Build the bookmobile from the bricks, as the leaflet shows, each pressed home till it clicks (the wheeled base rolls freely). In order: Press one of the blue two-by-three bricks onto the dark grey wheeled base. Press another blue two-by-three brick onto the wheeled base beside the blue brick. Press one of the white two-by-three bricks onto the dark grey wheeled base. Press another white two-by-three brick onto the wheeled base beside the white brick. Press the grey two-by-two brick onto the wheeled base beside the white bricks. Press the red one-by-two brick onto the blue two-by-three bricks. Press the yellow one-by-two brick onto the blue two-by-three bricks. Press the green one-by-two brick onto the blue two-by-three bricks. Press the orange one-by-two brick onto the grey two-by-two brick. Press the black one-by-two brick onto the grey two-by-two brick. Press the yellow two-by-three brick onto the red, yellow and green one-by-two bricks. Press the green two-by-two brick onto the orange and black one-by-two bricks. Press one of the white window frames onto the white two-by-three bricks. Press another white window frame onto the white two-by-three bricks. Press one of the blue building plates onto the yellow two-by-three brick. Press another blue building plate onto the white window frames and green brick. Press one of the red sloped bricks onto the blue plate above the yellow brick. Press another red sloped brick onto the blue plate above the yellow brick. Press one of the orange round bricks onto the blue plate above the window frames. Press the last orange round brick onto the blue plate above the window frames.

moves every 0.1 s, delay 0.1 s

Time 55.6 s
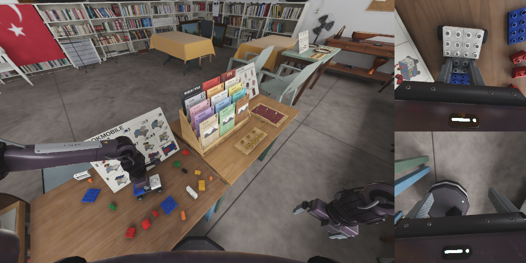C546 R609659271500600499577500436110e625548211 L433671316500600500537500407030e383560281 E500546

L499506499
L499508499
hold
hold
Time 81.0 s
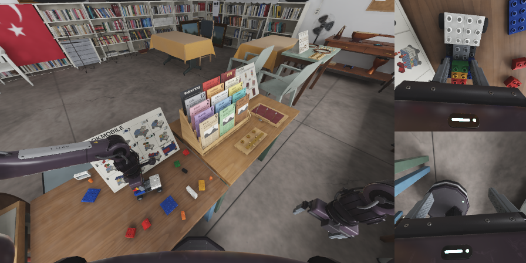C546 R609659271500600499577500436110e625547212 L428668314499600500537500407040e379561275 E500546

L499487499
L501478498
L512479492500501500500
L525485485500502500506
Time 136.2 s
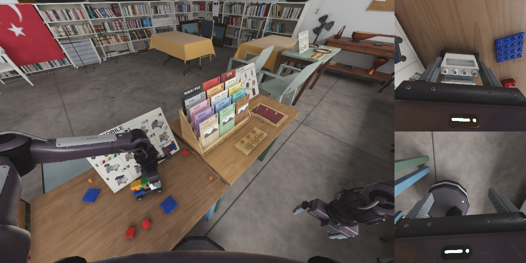C546 R609659271500600499577500436110e625547212 L445667321500600500537500407072e390563287 E500546

L499498500
L499492500
L499485499
L499478499e499487500
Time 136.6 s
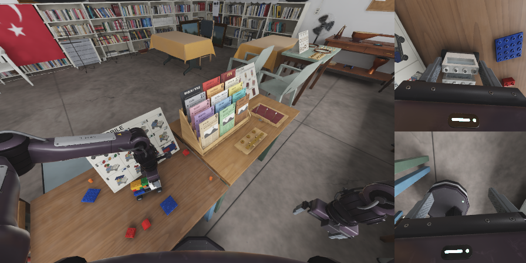C546 R609659271500600499577500436110e625547212 L445665321500600500537500407072e390562287 E500546

L500473497
L505474489500496500500
L512479480500491500506
L519490470500488500500
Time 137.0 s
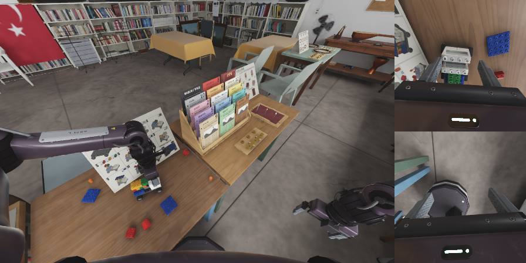C546 R609659271500600499577500436110e625547212 L447654318500600500541500409072e388557285 E500546

L523502461499487500500
L524512459500487500500
L523517462500487500500
L517522470500488500500
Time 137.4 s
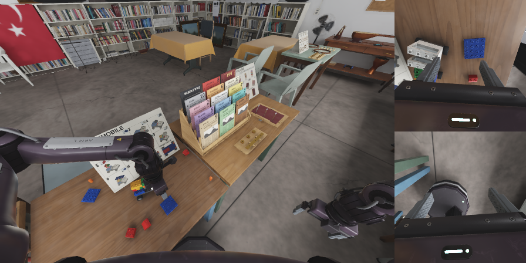C546 R609659271500600499577500436110e625547212 L457656302500600500558500419078e390560287 E500546

L511523480500491499500
L505519490500494499500
L501513496500496500500
L500506498
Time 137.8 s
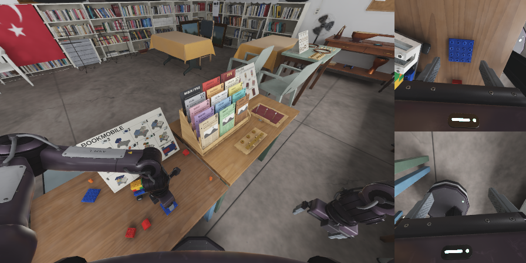C546 R609659271500600499577500436110e624547212 L461665295500600500568500427078e394567290 E500546

hold
hold
L499522500e504508502
L499542500e508518502
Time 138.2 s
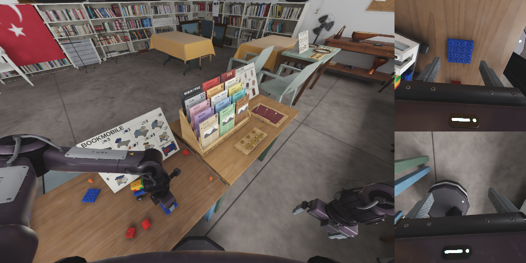C546 R609659271500600499577500436110e624547212 L462667295500600500568500427078e394568290 E500546

L499535499
L499518499
L499509499
L499506499
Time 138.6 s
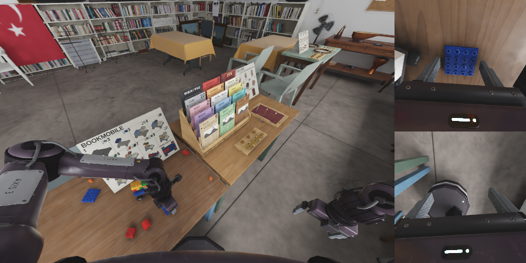C546 R609659271500600499577500436110e625547212 L462680295500600500568500427078e397574290 E500546

L500504499
hold
hold
L499499499500501500460
L499499499500501500460
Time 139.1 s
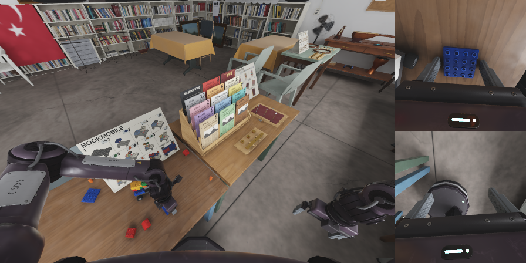C546 R609659271500600499577500436110e624547212 L462682295500600500568500427078e398575290 E500546

L499499499500500499460
hold
hold
L499500500500500500460
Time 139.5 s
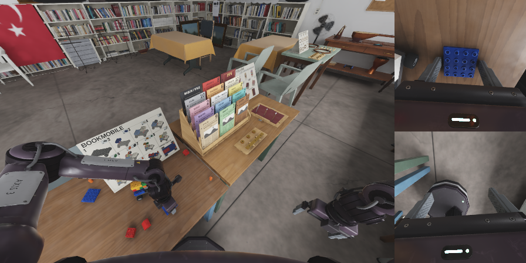C546 R609659271500600499577500436110e624547212 L462682295500600500568500427067e397575290 E500546

L499500500500500500490
L499500499500500500490
L499499499500500500490
L499494499
L499486500
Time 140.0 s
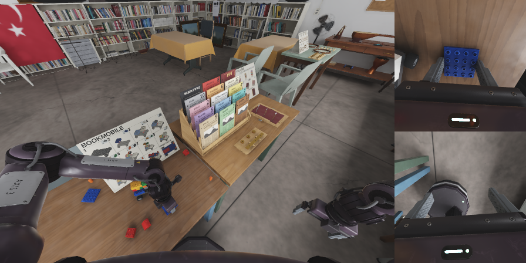C546 R609659271500600499577500436110e625547212 L462682295500600500568499427063e397575290 E500546

L498476500500503500500
L495467501500505500500
L489461504500507500500
L481460508500508500500
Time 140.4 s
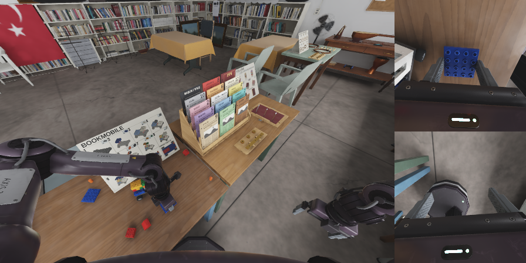C546 R609659271500600499577500436110e624547212 L461671295501600500565500424063e394570289 E500546

L472464512500509500500
L466470515500509501500
L462478517500509500500
L459484519500508500500
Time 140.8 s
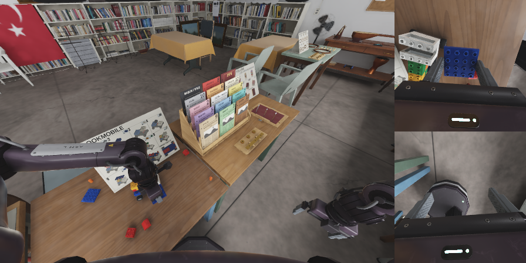C546 R609659271500600499577500436110e625547212 L450656301500600500554500416063e384560282 E500546

L457490520500508500500e483489477
L458495519500508500500
L466505515500507500500
L475513511500506501500
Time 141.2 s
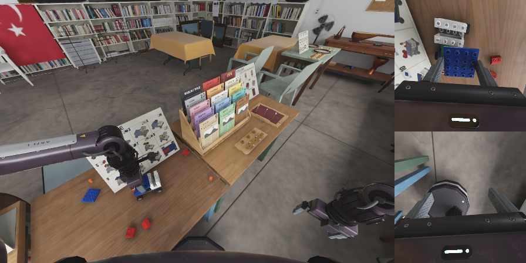C546 R609659271500600499577500436110e625547212 L432651310501600500543500410063e376555270 E500546

L486513506500504501500
L495510502500503500500
L499507499
L500504499
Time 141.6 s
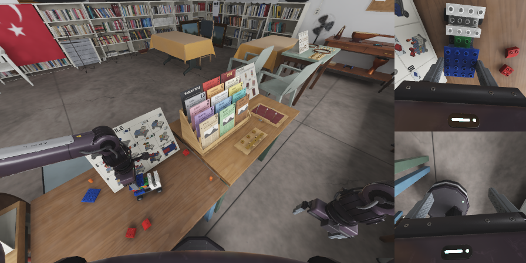C546 R609659271500600499577500436110e625547212 L425656313500600499536499407063e375557269 E500546

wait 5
L500500499
hold
hold
hold
L500500498
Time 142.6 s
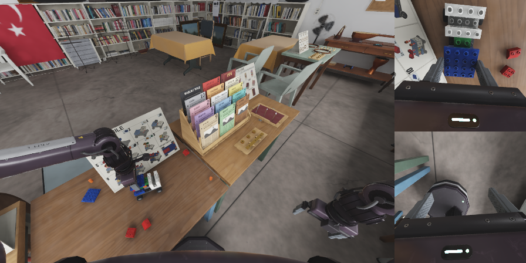C546 R609659271500600499577500436110e625547212 L425657313500600500536500407063e375557269 E500546

hold
L499502498501499500500
L499504499
L499504499500500500500
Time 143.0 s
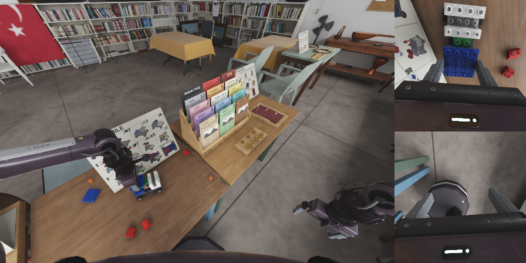C546 R609659271500600499577500436110e625547212 L425658313500600500537500407063e375557269 E500546

L499503499
L499504499
hold
hold
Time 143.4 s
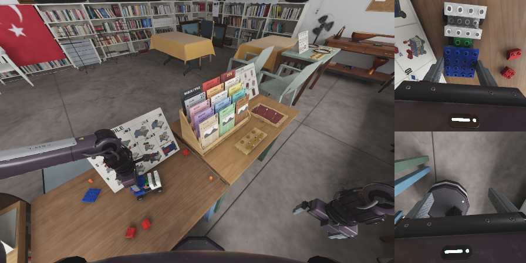C546 R609659271500600500577500436110e625547213 L425658313500600500537500407063e375558270 E500546

hold
L498505499
L498506499
L498507499
L498509499
L498510498
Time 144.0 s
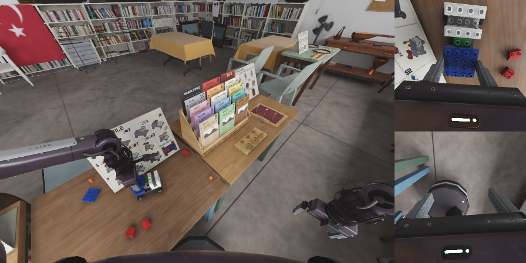C546 R609659272500600500577500436110e624547213 L425659314500600500537500407063e375558270 E500546

L498511498
hold
hold
hold
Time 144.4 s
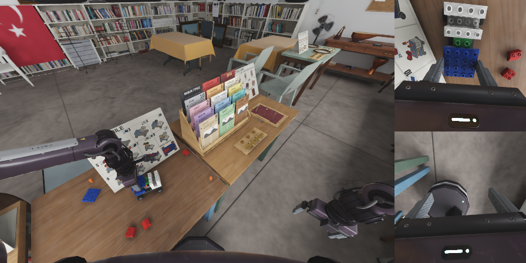C546 R609659272500600500577500436110e624547213 L425659314500600500537500407063e375558271 E500546

L497505498
L497501498500500500510
L498500498
hold
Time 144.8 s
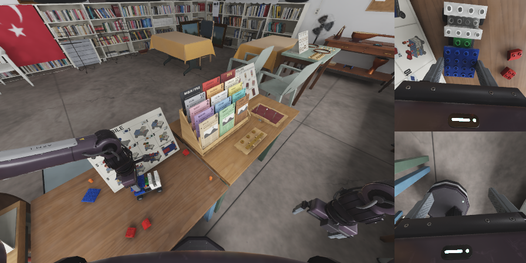C546 R609659271500600499577500436110e625547213 L425659313500600500537500407063e375558269 E500546

hold
hold
hold
L499498499
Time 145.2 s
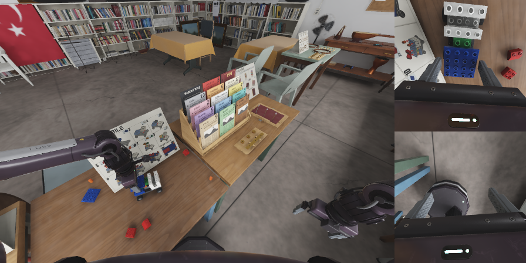C546 R609659271500600499577500436110e625547212 L425659313500600500537500407073e375558269 E500546

L499492499
L497485499500499500500
L487481495501493499500
L473480491501487498505
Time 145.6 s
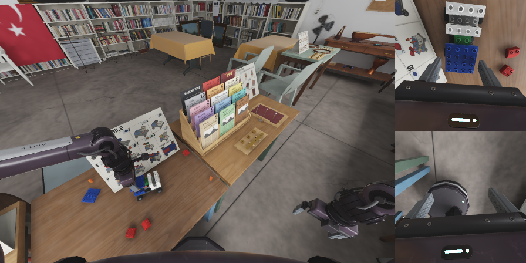C546 R609659271500600499577500436110e625547212 L424655313500600500539500408073e374557268 E500546

L461484487501481497500
L454489484501477498500
L451493484501476499500
L451495484501476499500
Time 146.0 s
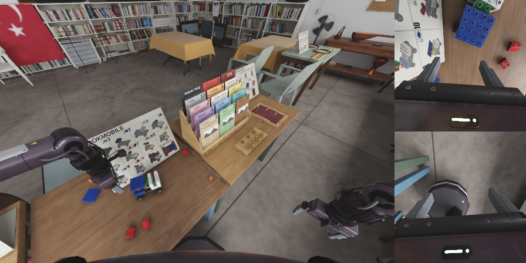C546 R609659271500600500577500436110e625547212 L406648307503600503565500424078e367556250 E500546

L450498484501476499500
L450502485501476499500
L450509488501475499500e501504474
L452515493501474499500e502504484
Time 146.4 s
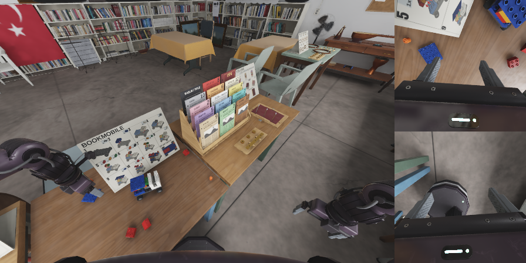C546 R609659271500600499577500436110e625547213 L384649301504600506588499453078e365557231 E500546

L460523501501474499500e501503500
L467529507500475500500
L474530510500481501500
L481528511501487502500
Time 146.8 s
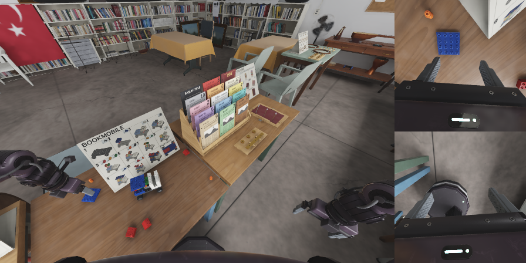C546 R609659272500600499577500436110e625547213 L367659303502600507599498490078e365558230 E500546

L486526510500495501500
L490523509500502501500
L494513505500504501500
hold
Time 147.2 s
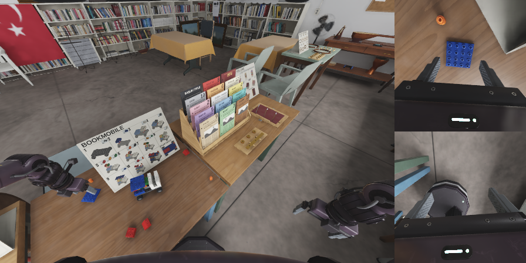C546 R609659271500600499577500436110e625547212 L361671307501600507600500495078e366558241 E500546

L501499499
hold
hold
hold
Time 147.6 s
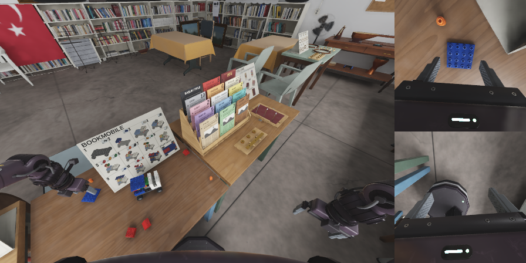C546 R609659271500600499577500436110e625547212 L361671307500600507600500494078e366559242 E500546

hold
hold
L501499499
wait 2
L500512500
L500524500
L499522499
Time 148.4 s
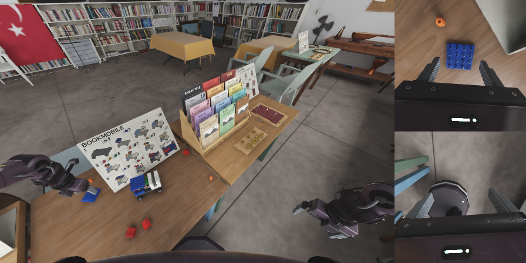C546 R609659271500600500577500436110e625547213 L361673307501600507600500494078e366559243 E500546

L500513499
L501508499
L500506499501501500460
L500503499500501500460
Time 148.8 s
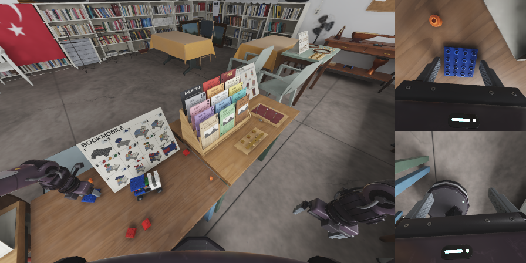C546 R609659271500600499577500436110e625547212 L361680307501600507600500494078e367561247 E500546

L500500499500500500460
hold
hold
L501499499500500500460
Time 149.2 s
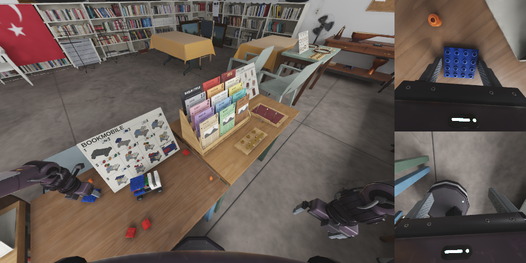C546 R609659271500600499577500436110e625547212 L361681307501600507600500494065e367561248 E500546

L500498499500500500490
L500493500500500500490
L501487499500499500490
L503483498500495500500
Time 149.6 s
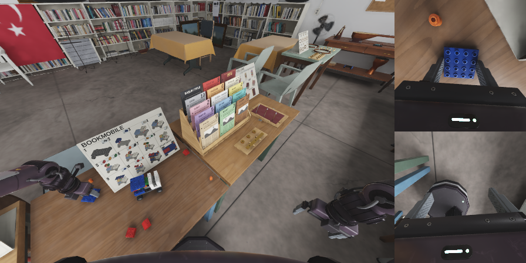C546 R609659271500600499577500436110e625547212 L361680307501600507600500494063e367561247 E500546

L506481496500490500500
L507480495500487500500
L509478495500485500500
L518469491500478500500
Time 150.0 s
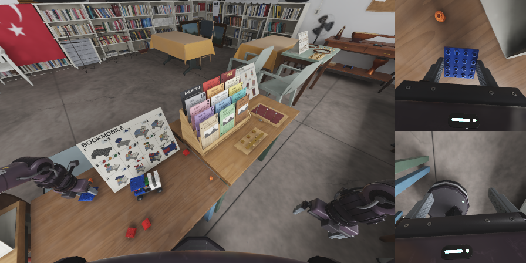C546 R609659271500600499577500436110e625547212 L363672306500600507600500507063e366559241 E500546

L529461488500470500500
L540464491500467500500
L548472498499466500500
L552481505499466500500
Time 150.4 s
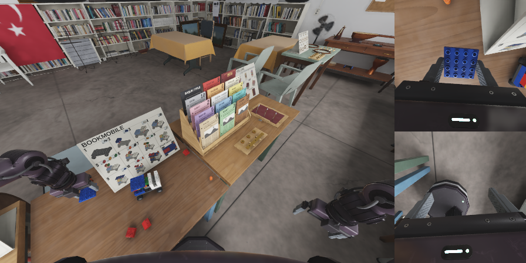C546 R609659271500600500577500436110e625547213 L375657303497600507588500547063e365558232 E500546

L554489510499466500500
L555494513500466499500
L555497515500466499500e510498552
L554499515500465500500e515497556
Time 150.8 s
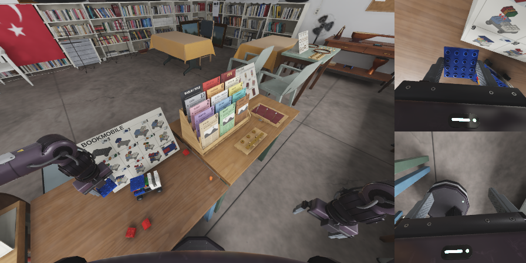C546 R609659271500600499577500436110e625547212 L398651306494600504553500585063e366557245 E500546

L553499516500465500500
L554501516500466500500
L553503516500467500500e531496554
Re500501501 L545504513500471499500e532490545
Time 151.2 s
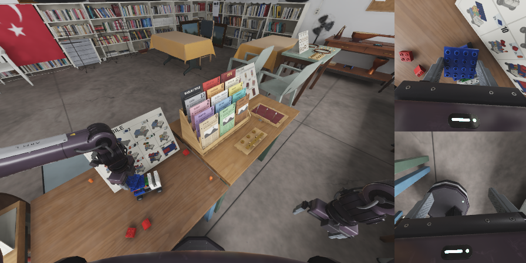C546 R609659271500600499577500436110e625547212 L423652314493600500503500600063e375557270 E500546

L536503511501476499500e528492533
L523505507501483500500
L512506503500490500500
L504505501500495499500
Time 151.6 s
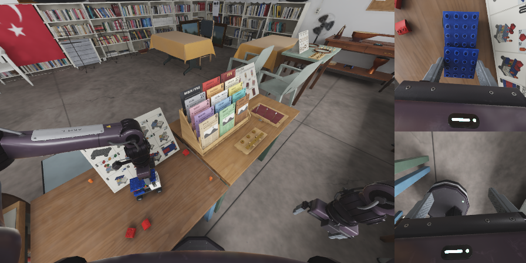C546 R609659271500600499577500436110e624547212 L439654318493600498467500595063e387555285 E500546

L501503500
L499501499
hold
hold
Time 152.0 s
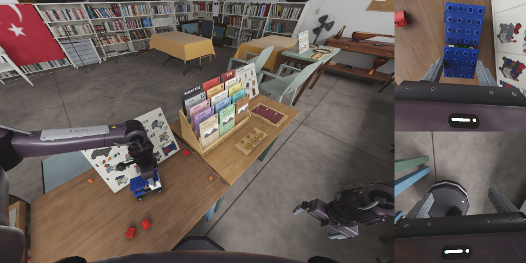C546 R609659271500600499577500436110e625547212 L441656319494600497463500593063e388556286 E500546

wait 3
L498500499
hold
hold
L499499499
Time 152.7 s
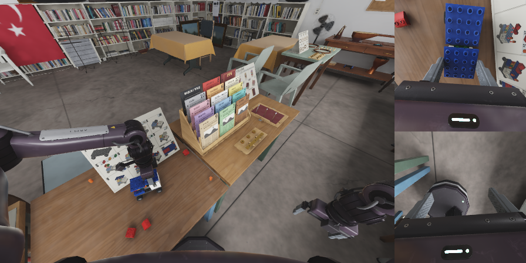C546 R609659271500600499577500436110e625547212 L440656319494600497463500593063e388556286 E500546

hold
L499500499
L499501499
L498503499
L498505499
L499505499
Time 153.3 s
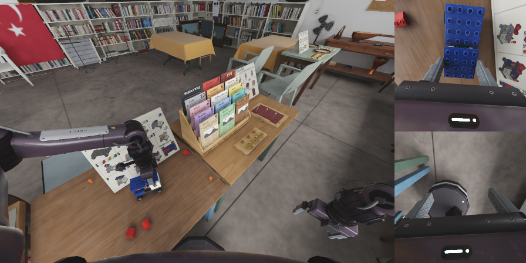C546 R609659271500600499577500436110e625547212 L440656319494600497463500593063e388556286 E500546

hold
hold
L498500498
hold
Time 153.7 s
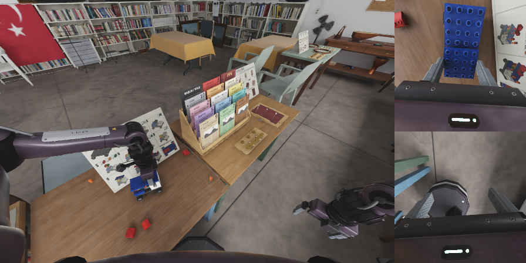C546 R609659271500600499577500436110e625547212 L440658319493600497463500593063e388557286 E500546

L498500498
hold
L499501499
L499502499
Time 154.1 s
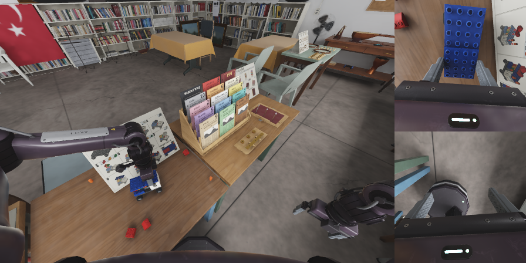C546 R609659271500600499577500436110e625547212 L439658319494600497463500593063e388557285 E500546

L499502499
L499503499
hold
L499503499
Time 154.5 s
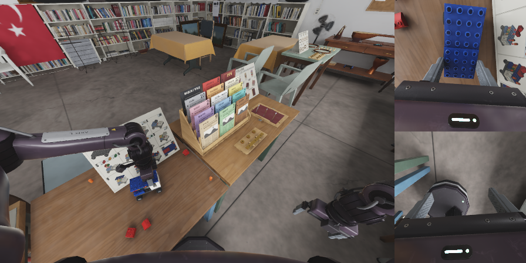C546 R609659271500600500577500436110e625547213 L439658319494600498463500593063e388557286 E500546

hold
hold
hold
L498504499
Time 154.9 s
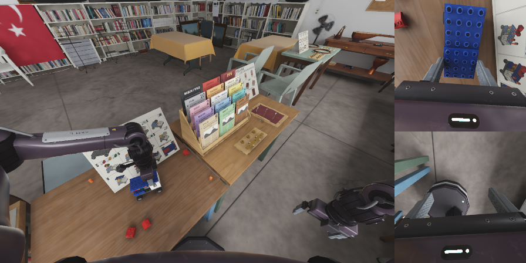C546 R609659271500600499577500436110e624547213 L439658319494600498463500593063e388557286 E500546

L498505499
L498507499
L498508498
L498510498
L498511498
